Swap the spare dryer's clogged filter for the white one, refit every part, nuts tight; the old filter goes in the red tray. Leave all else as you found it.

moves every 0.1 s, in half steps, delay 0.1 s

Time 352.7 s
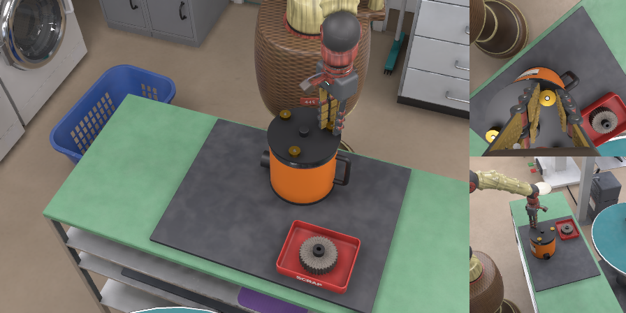C551 R541762485500600500523500403025e540633572

R498496502500620500500
R498496502500622500500
R498496502500622498500
R498496504500622498500
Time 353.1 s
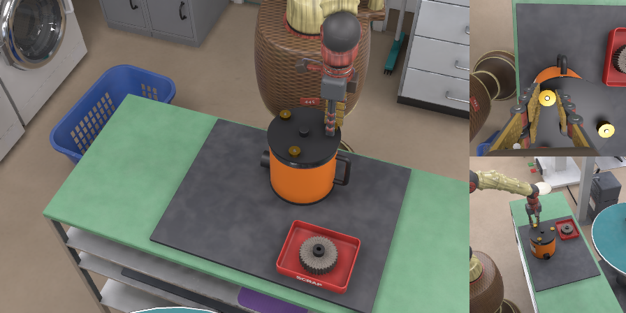C551 R541762484500600500448500415025e540633572

R498496504500622500500
R498496504500620500500
R498496504500620498500
R498496504500622498500
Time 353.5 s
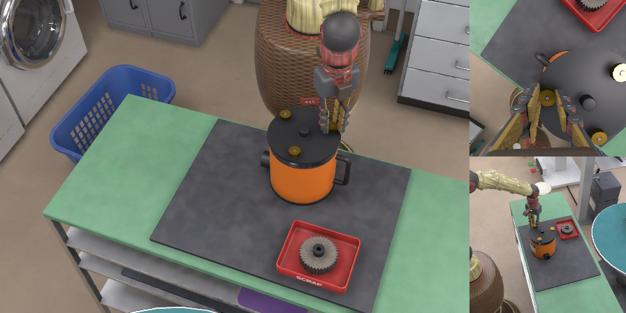C551 R541762485500600500401500486025e540633572

R498496504500622498500
R498496504500622498500
R498496502500622498500
R498496502500620500500
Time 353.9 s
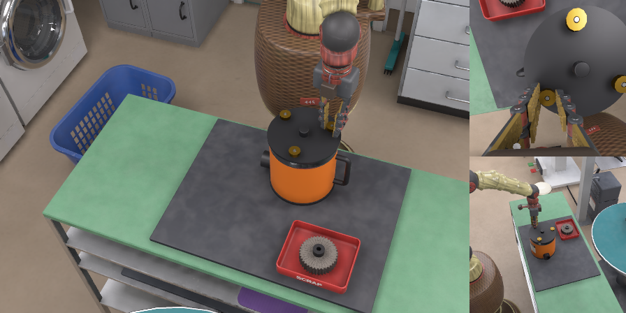C551 R540762485500600500427500569025e540633572

R500496502500620500500
R500496502500622500500
R500496502500622498500
R498496502500622498500
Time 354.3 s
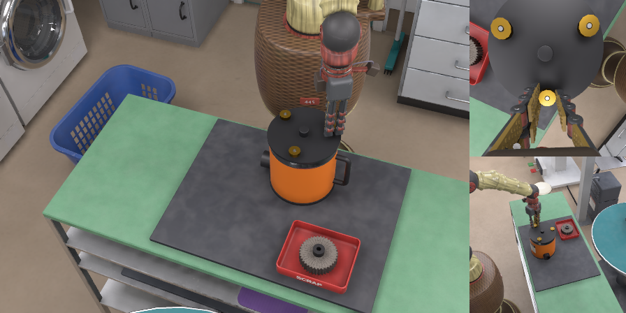C551 R541762485500600500507500600025e540633572

R498496502500622500500
R498496502500620500500
R498496502500620500500
R498496502500614500510
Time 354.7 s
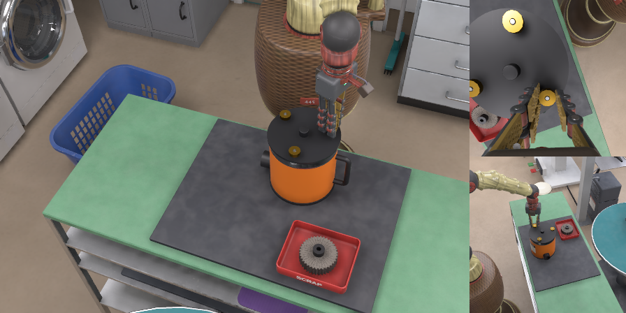C551 R541762485500600500582500557025e540633572

R498494502500580500500
R498494502500542500500
hold
hold
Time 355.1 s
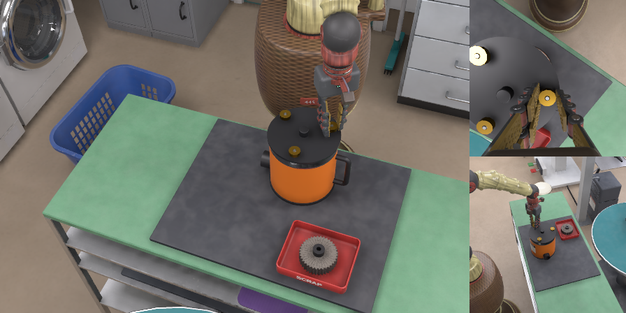C551 R541762485500600500598500522035e540633572

R498498504500500500500
hold
hold
hold
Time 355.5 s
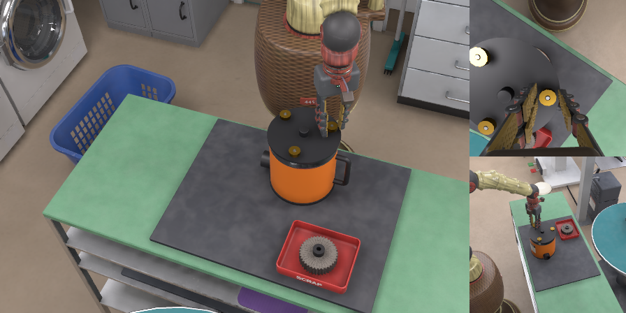C551 R541762485500600500598500522035e540633572

R498496504500454500500
R498496504500408500500
R498496502500388500500
R498496502500388498500
